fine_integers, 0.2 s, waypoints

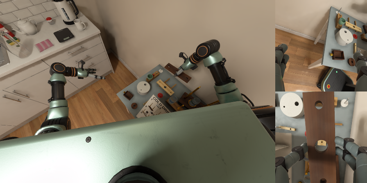R 470 -355 296, 18 13 -97, 60 -80 0, 48, tips 0 -32 145, 12 33 147, -12 33 146. L 579 220 249, 26 -70 -67, -75 -58 32, 126, tips 0 75 145, 12 -74 147, -12 -74 147. Base. Camera 123 -4 828, 42 -7 -91, -16 -99 0
47033,-35509,29638,-28973,-9613,-3343,4765,0,-3214,14516,1151,3257,14655,-1151,3265,14648,57923,22023,24895,22391,-9225,7332,12610,0,7514,14544,1151,-7409,14653,-1152,-7409,14653,0,0,0

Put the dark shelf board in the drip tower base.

46543,-35784,29761,-28956,-9607,-3401,3290,0,-568,13615,1151,952,14055,-1152,1071,14109,57448,21741,25239,22405,-9253,7371,12610,0,7515,14544,1152,-7410,14652,-1151,-7410,14652,-3255,-2041,44
